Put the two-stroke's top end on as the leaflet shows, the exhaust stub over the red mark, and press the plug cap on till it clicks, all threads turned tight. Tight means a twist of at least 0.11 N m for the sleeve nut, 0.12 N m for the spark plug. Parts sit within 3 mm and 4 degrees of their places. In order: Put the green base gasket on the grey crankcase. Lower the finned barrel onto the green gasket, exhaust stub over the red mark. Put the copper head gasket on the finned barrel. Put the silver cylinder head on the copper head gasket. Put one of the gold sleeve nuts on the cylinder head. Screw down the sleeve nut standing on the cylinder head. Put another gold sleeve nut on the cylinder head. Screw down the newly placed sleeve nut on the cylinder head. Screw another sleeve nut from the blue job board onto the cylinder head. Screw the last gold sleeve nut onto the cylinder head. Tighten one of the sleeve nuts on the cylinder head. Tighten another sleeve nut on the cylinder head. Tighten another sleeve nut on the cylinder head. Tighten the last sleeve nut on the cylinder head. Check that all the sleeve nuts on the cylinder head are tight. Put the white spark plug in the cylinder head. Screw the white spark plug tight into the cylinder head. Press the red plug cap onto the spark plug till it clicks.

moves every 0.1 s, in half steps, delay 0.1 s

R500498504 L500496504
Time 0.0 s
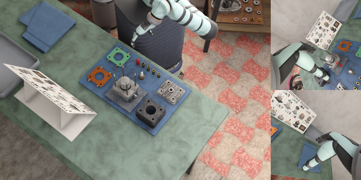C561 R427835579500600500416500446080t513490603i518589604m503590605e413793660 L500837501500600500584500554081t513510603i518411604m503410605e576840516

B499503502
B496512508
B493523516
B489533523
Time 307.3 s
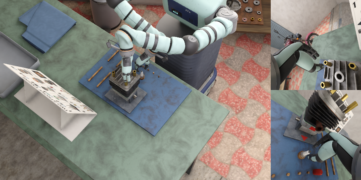C561 R500908506500600500407500463017t513519605i512560606m505537563e471834559 L482863467501600500489500599026t513480604i517442605m503441605e552838494

hold
hold
hold
hold
L506496502
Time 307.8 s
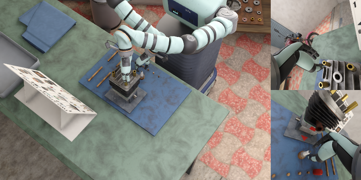C561 R500908506500600500407500463017t513519605i512560606m505537563e471834559 L481863468501600500488500599026t513480604i517442605m503441605e551838495

R502498500 L508498502
hold
hold
R502496502
hold
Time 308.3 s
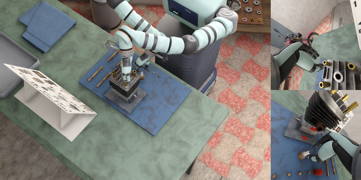C561 R500908506500600500407500463017t513519605i512560606m505537563e471834559 L482863467501600500488500599026t513480604i517442605m503441605e552838494

L504502504
L504512504500502502500
L506524502500504502500
L506534500
L504534502500502500500
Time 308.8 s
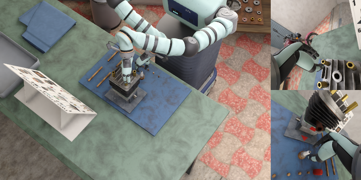C561 R500908506500600500407500463017t513519605i512560606m505537563e471834559 L482867467500600500490500600026t513480604i517442605m503441605e554841491

L504524502
L504512504
L502504504
hold
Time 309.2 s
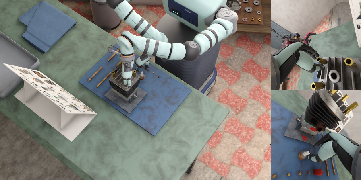C561 R500908506500600500407500463017t513519605i512560606m505537563e471834559 L483873467500600500491500600026t513480604i517442605m503441605e554844490

hold
Lt500498500i500502500m500502500
Lt500495500i500505500m500505500
hold
Lt500496500i500505500m500505500
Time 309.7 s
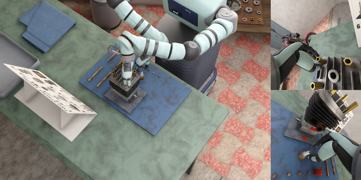C561 R500908506500600500407500463017t513519605i512560606m505537563e471834559 L482873467500600500491500600020t513477604i517445605m503444605e554844490

Lt500496500i500505500m500505500
Lt500496500i500505500m500505500
Lt500496500i500505500m500505500
Lt500501500i501500500m500505500
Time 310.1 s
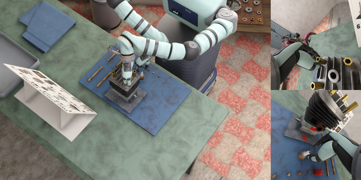C561 R500908506500600500407500463017t513519605i512560606m505537563e471834559 L482873467500600500491500600012t513474605i517449606m503450605e554844490

Lm500505500
Li500500499m500505500
Lt500494498i499506498m500501499
Lt502481494i499513495m500503497
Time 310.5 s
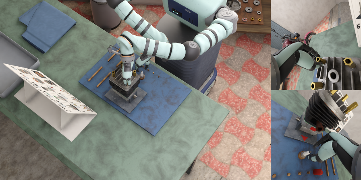C561 R500908506500600500407500463017t513519605i512560606m505537563e471834559 L482873467500600500491500600009t513474605i518449605m503456605e554844490

Lt503472488i499520492m501506496
Lt504470485i499522490m501507496
hold
Li501523489
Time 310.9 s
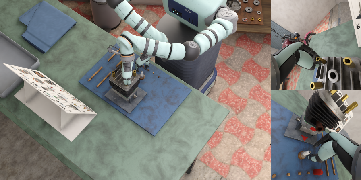C561 R500908506500600500407500463017t513519605i512560606m505537563e471834559 L482873468500600500491500600004t513471604i515450605m504458603e554844490

Lt503472486
hold
hold
L502496500500516500500m499502499
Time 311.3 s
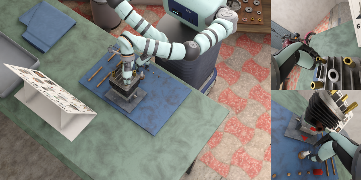C561 R500908506500600500407500463017t513519605i512560606m505537563e471834559 L483873468500600500491500600002t513470604i518450605m504460602e554844490

L502496500500530500500
L504496500500534500500
L504496500500536500500m501500500
L502496500500536500500
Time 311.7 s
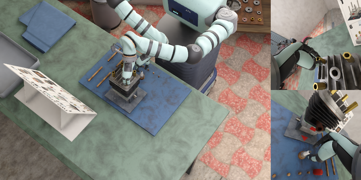C561 R500908506500600500407500463017t513519605i512560606m505537563e471834559 L483873467500600500508500600002t514470604i518450606m503462601e558846486

L502496500500536500500
L502496500500536500500
L502496500500536502500
L500496502500538502500m499502499
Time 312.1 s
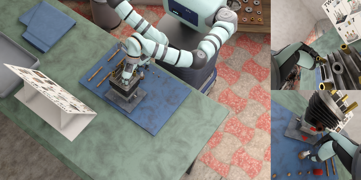C561 R500908506500600500407500463017t513519605i512560606m505537563e471834559 L483873467500600500534500594002t515471604i518450606m505461602e563850482

L498496506500538500500i498524488m499505498
L496496508500536500500t506476488i498521490
L498494514500536500500t503486492
L500494516500536500500i498519491m502505498
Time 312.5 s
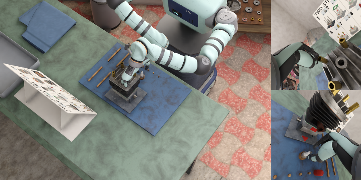C561 R500909505500600500407500463017t513519605i512560606m505537563e471834559 L483873465500600500558500581000t512454597i518456604m502461602e567854478

L500494516500538500500t504491495
L500494514500538500500
L498496514502530500500i498521489m500503498
L498496516502516500500t503490494i497522489
